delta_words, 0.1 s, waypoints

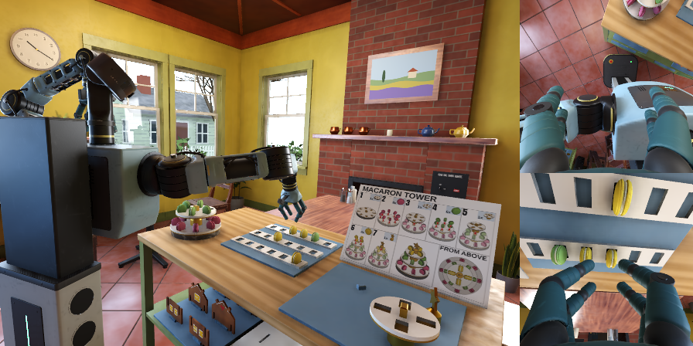R 154 345 1137, 18 95 26, -81 -1 58, 31, tips 19 -23 131, 19 24 131, -19 23 131, -19 -23 131. L -565 -2 949, 0 100 0, 94 0 -35, 112, tips 19 66 131, 19 -66 131, -19 -66 131, -19 66 131. Base. Camera 451, 0 14 99, 100 -3 0

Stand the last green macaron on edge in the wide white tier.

R right 72 down 14 near 25 cw 2 tipright 1 open 1t500500500i500500500m500500500r500500500 L right 0 tipaway 0 B500500500
